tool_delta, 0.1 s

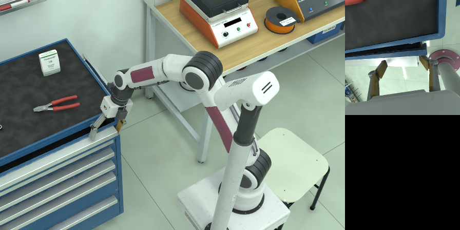R -176 1485 1127, -31 94 -15, 78 34 53, 104. Camera 1560, 4 77 64, 100 -5 0

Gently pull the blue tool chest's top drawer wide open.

R500500500500500500476
